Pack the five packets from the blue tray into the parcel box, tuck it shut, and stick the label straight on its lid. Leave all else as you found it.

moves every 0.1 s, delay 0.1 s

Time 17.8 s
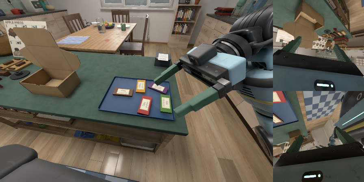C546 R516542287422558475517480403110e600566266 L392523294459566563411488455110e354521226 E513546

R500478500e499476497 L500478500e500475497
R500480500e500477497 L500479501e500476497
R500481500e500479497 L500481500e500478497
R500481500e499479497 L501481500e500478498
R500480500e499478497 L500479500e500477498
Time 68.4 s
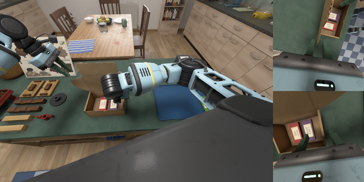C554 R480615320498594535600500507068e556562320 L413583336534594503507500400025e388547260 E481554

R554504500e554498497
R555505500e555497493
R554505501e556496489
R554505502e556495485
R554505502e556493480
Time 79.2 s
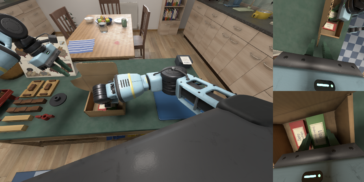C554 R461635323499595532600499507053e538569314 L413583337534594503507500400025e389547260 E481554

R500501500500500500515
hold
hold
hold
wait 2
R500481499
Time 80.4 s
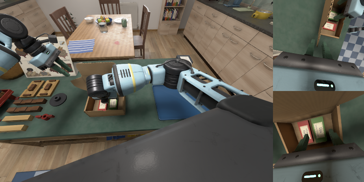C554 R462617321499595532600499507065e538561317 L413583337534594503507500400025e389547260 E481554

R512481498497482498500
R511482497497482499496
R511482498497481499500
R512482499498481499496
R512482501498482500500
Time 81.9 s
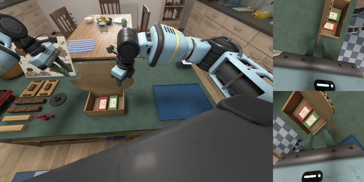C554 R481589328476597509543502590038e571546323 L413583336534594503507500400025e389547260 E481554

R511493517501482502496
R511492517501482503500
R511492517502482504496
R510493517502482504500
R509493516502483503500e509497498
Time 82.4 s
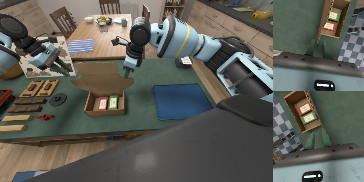C554 R487585337469595502509501600026e579547321 L413583336534594503507500400025e389547260 E481554

R506496510502489502500
hold
hold
hold
R496512500498500499500 L503513499499500500500
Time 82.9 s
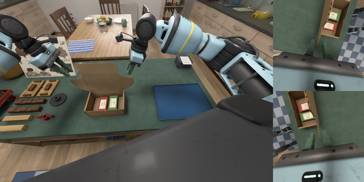C554 R490584342466594498492499600026e582546321 L413583337534594503507500400025e389547260 E481554

R493523501496499499500 L506525498497501500500
R492525501496499500500 L507527498
R493521500 L507522500499500500500
R493520498 L507520500
R494517498 L506518499
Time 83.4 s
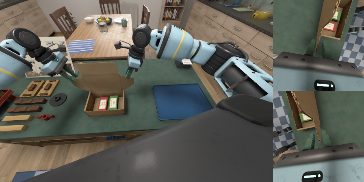C554 R487594342466594493492504600026e578551321 L416594336534594500506497400025e390552260 E481554

R497510499 L504510500
R499503500
L501500500
R500500500500500500496 L500500500500500500496
hold
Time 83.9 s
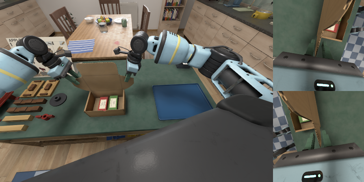C554 R485598342466594494492504600026e577554321 L418599336534594500506497400025e390555260 E481554

L500500500500500500496
R500500500500500500496
L500500500500500500496
R500500500500500500496
L500500500500500500497
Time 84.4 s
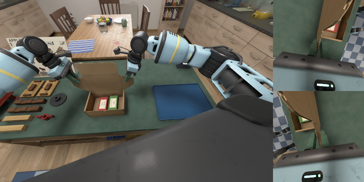C554 R485598342466594494492504600018e577554321 L418599336534594500506497400014e390555260 E481554

R500500500500500500497
L500500500500500500497
R500500500500500500497
L500500500500500500497
R500500500500500500497
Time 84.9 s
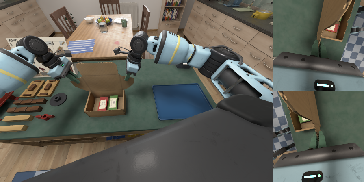C554 R485598342466594493492504600005e577554321 L418599336534594500506497400006e390555260 E481554

hold
hold
hold
L500500500500500500506
R500500499499500500506
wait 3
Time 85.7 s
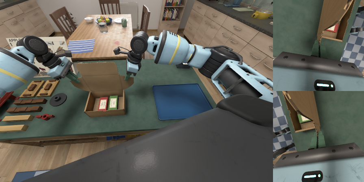C554 R485598342466594494492503600002e577554321 L418599336534594499507497400003e390555260 E481554

hold
R499499498500508500500 L500499498501493500500
R499499495500515500500 L500499496501485500500
R499499494500517500500e504496500 L501499494501482500500
R500500494500518500500 L502499494501482500500
R499500494500518500500 L503499495501482500500e487501486
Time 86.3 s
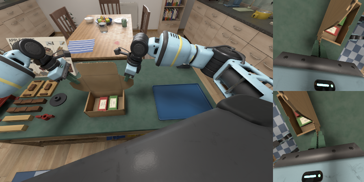C554 R485598340466594503513502599002e578553321 L418599334533594507528498404003e386557256 E481554

R499500494500518500500 L502500495501482499500
R498500494500518500500 L502500495501482499500
R498500494500518500500 L503499495502482500500
R498501493501518500500 L503499495502483500500
R497501493501518500500 L503500494502483499500
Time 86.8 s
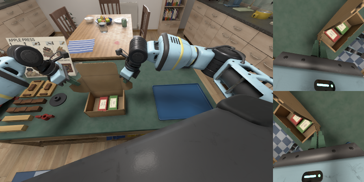C554 R484598337469594516546500589002e578553321 L419599331527594520559500419003e380558248 E481554

R497501493501518500500e491498502 L504500494502482499500
R497501493501518500500e490497502 L504500495503482499500
R497501493501518501500 L505500495503483499500
R496501494502517501500 L504500495503483499500
R496502494502517501500 L505501495503482498500e495501492
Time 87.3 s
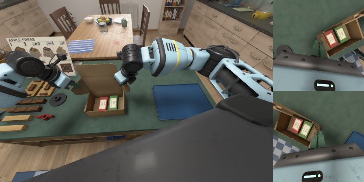C554 R483598333476593530574497567002e573552322 L421599328519593533582503443003e377560243 E481554

R495502494503518501500 L505501495504482498500
R495502493503518502500 L505501495504483498500
R496502493503518502500 L505501495504483498500
R496503494503517503500 L506501495504483498500
R495503494503517503500 L506502495504482497500
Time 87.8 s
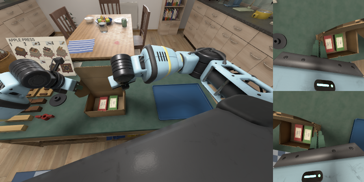C554 R481599330486589543592496538002e564554322 L424599325508589544597504475003e375561239 E481554

R495503494504517503500e481503498 L506502495504482497500
R495503495504517503500 L505502496504483497500
R495503495504517504500 L506502496504483496500
R495504494506516504500e481501498 L506503495506485496500
R497507491511510503500e483493499 L504506492510491498500
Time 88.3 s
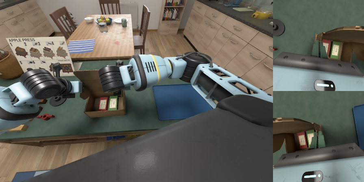C554 R478600327497585553600500506002e554558321 L426601323495585553600500509003e376566239 E481554

R499509488515503502500e484490499 L502508488515497500500
R500511487516500501500e484490499 L501509487516500500500
R501511488515500501500e480492497 L501510488516501501500
R501512489514499500500e478491496 L501510490515502502500
R501513489515498500500e475492494 L501511490515502502500
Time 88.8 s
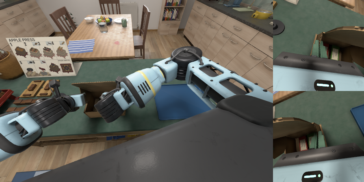C554 R478605321498566575600503500002e545553320 L427605317492566575599497513003e374573228 E481554

R501514490515498500500e474495492 L500512490515502502500
R501512492513498499500e478501492 L500511492513502502500
R501505497504497498500 L500504497504503502500
R501498501495496497500 L500497502495504503500
R501494504491495496500 L499493505491505503500
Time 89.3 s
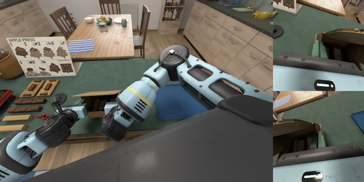C554 R478609318495550586600501505002e534551317 L427610314493551586600499508003e373579216 E481554

R501494505492495496500 L499493505492505503500
R501496503495496497500 L499495503495503502500
R500499501498498499516 L500498501499501501516
hold
hold
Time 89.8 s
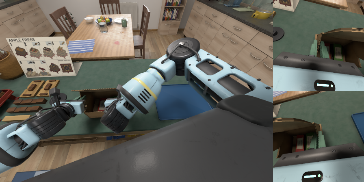C554 R479607319493559580599497511010e540546319 L427607315496559581600503503018e371574220 E481554

hold
hold
hold
R500500500501500500496 L500500500500500500496
hold
R500500500 L500500500500500500496
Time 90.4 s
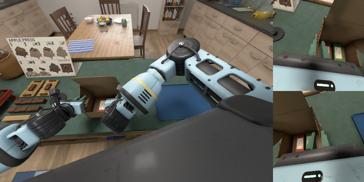C554 R479607319492558581599497511014e540547319 L427607315496559581600503503015e371574220 E481554

R500500500499500500496
L500500500500500500497
R500500500500500500497
L500500500500500499497
R500500500500500500497
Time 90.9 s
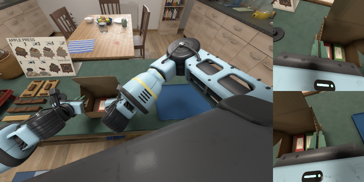C554 R479607319493559580599497511006e540547319 L427607315496559581600503503003e371574220 E481554

hold
R499500500 L501500500
R498501499501502501500 L502501500500498499500
R496502498501507504500 L504502499501493497506e504506506
R496505497502508505506 L504505497502493496500
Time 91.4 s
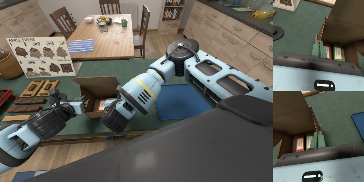C554 R479607319494558581600499508002e539547319 L427608315494558581600501506003e371574220 E481554

R498508495504504503500 L502508495504496498500
R499510494504500501500e490506496 L501510494505499500500
R500511494504499500500 L500511494504501500500
R501509495504497499500 L499510495503503502500
R502508496503496498500 L497508496503506504500
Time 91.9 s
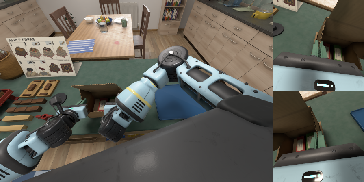C554 R478611317497551586600502503003e533552317 L428611312492551586599498510003e373579217 E481554

R502506497502496498500 L497506497502506504515
hold
hold
hold
L500495492
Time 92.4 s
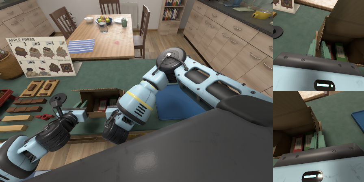C554 R479613316494548588600499507003e532553316 L427613311495548587600502504018e372578213 E481554

L501487477
L495483478497503502500
L482483495493507506503
L474484510490510509504
L472484514489512509500
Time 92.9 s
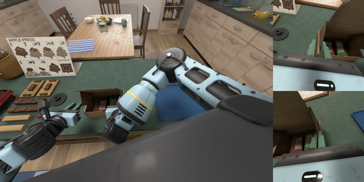C554 R479613316494548587600499507002e532553316 L422606305498554584600508497022e367571208 E481554

L474484516490513509503
L476485519490513509500
L482488524490513508500e498479518
L491492530491513507500e502485528
L499497533491514507504
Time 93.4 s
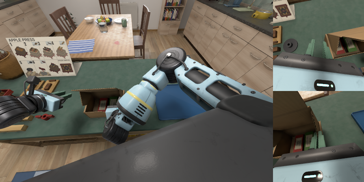C554 R479613316494548587600499507002e532553316 L410599316507570571593521470025e364555212 E481554

L507502532490515507500
L514505531491515507500
L517507531492515507500
L518508529492515506504
L520508527492515505500
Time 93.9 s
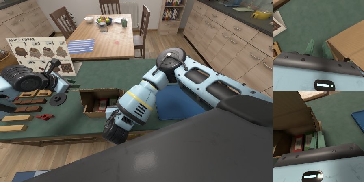C554 R479613316494548587600499507002e532553316 L416601334517582554577523441033e370553234 E481554

L523510525492516504500
L525512522493516504500
L528514519493516504505
L530515515493517503500
L531516511494517502500e530502528
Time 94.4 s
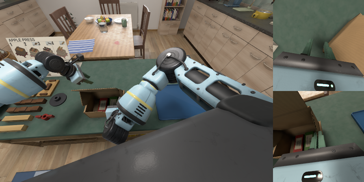C554 R479613316494548587600499507002e532553316 L430607347525591534553517417038e385554255 E481554

L532517507494516502500
L532517505494516501504
L533518504494517500500
L533517504494517500500
L534517503494517500500
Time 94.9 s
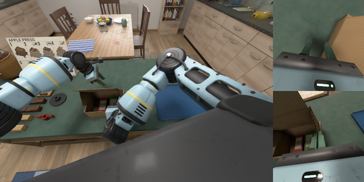C554 R479613316494548587600499507002e532553316 L447616350532594514523507403042e403557269 E481554

L525514502496513499500
L512506501498506499500
L501501501500502500503
hold
L500500500
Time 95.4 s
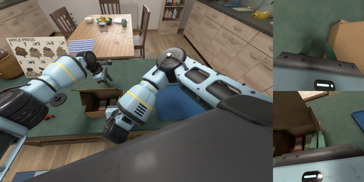C554 R479613316494548587600499507002e533553316 L456620351534594504507501400045e418559275 E481554

hold
hold
hold
L500508498504499501500
L500516495509499501500
L500517493508500500500
